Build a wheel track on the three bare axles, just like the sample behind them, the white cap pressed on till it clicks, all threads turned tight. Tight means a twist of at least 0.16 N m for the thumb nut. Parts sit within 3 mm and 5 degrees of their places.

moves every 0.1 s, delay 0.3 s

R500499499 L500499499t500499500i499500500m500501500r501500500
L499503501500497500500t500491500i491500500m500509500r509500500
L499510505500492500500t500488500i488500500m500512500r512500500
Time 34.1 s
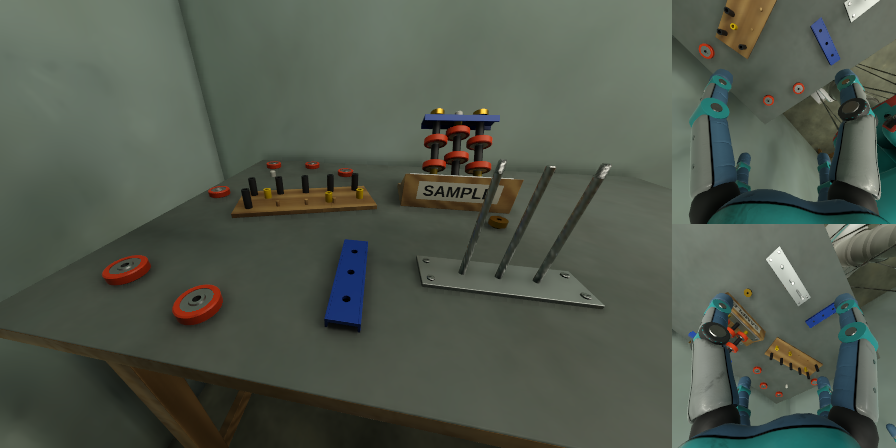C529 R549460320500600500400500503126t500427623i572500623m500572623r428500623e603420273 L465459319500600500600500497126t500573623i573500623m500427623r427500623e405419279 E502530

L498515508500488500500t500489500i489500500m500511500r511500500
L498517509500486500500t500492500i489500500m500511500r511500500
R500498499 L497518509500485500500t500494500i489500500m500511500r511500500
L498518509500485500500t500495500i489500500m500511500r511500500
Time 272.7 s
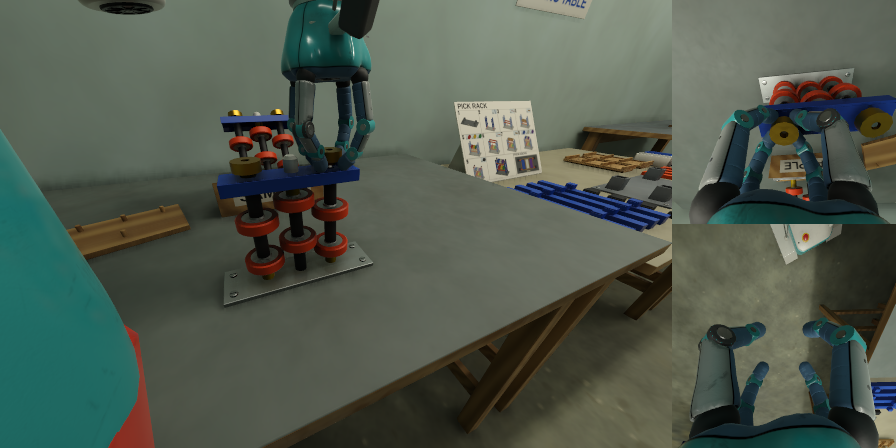C529 R601498230500600500541500591057t500465623i535500623m500535623r465500623e609424161 L499514317503600497450499413021t500518623i518500623m500483623r483500622e432463348 E544530

L500497499502556498500i481501490r519501491
L500497499502557498500i481501490r519501491
L500497499502557498500i481501489r519501490e499501500
L500498499501544499500t500493497i490501495m500510495r510501496
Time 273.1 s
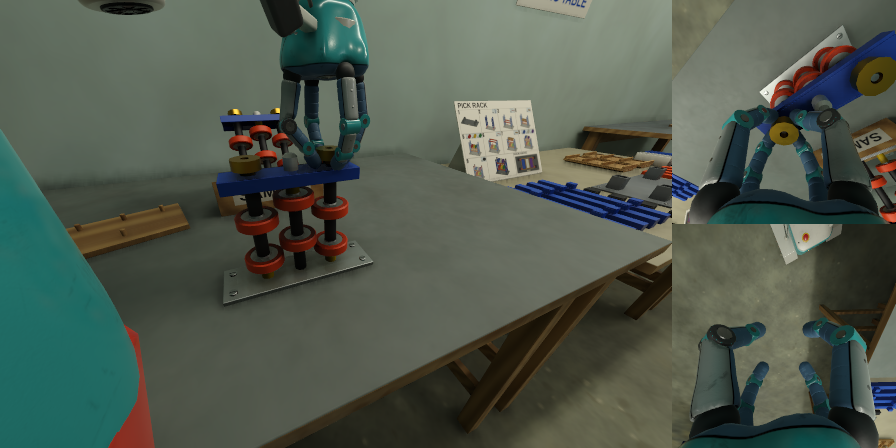C529 R601497230500600500541500591057t500465623i535500623m500535623r465500623e609424161 L499513317503600498409502459022t500518623i517500623m500483623r483500623e432463348 E544530

Lt500499500i500500501m500501500r501500500
L500497499500492500500t500501500i501500500m500499500r499500500
L500498499499466500500t500503500i503500500m500497500r498500500
L500498499498450500500t500503499i503500499m500497499r497500499
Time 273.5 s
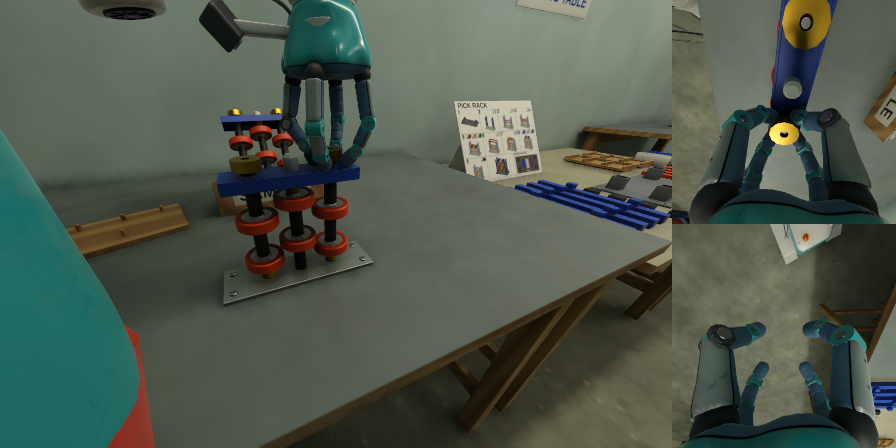C529 R601497230500600500541500591057t500465623i535500623m500535623r465500623e609424161 L499513317503600498404504527022t500518623i518500623m500482623r482500623e432464348 E544530

L499498499498444501500t500504499i505500499m500495499r495500499e499495499
L499499499498444502500t500503500m500496500
L499499500498444501500t500502500i503500500r497500500
L499499500498444501500r499500500
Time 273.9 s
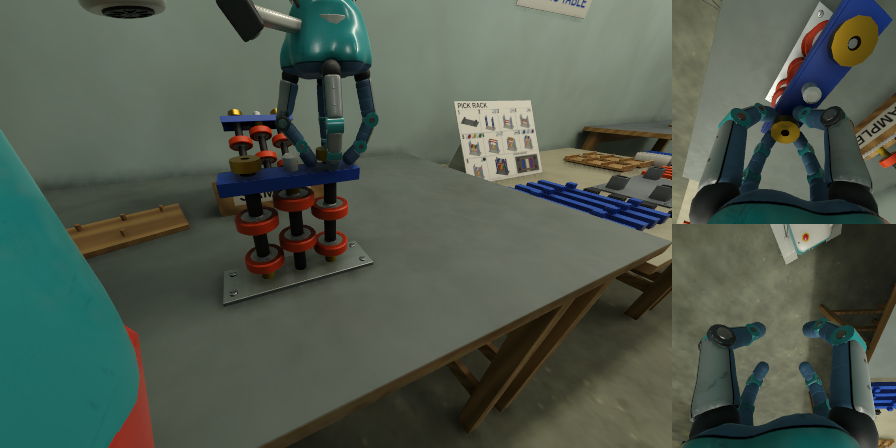C529 R601497230500600500541500591057t500465623i535500623m500535623r465500623e609424161 L500513317504600498403503475030t500523623i521500623m500479623r478500623e432463348 E544530

L499499499498444501500m500499500e500495499
L500498499498444502500
L500498500499444502500
L499499500498444501500
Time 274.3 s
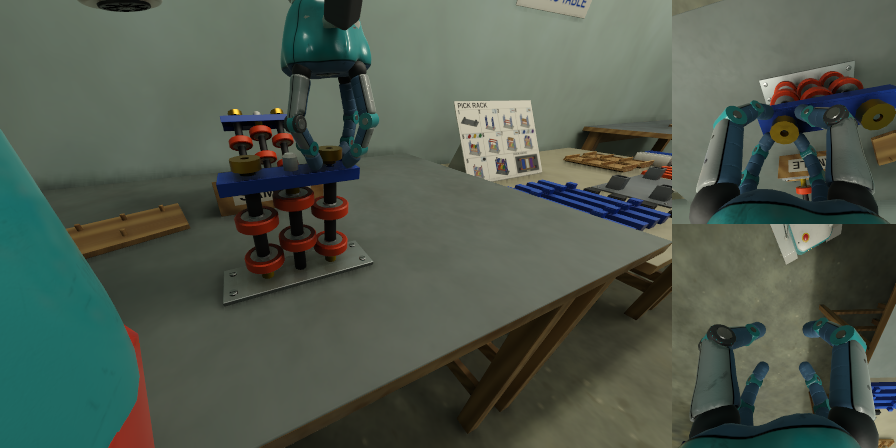C529 R601497230500600500541500591057t500465623i535500623m500535623r465500623e609424161 L499513317504600498453500412035t500525623i525500623m500476623r475500623e431462348 E544530

L499499499498444501500
L499499498498444501500e501496499
L499500497498444501500r497500501
L499499499499444501500
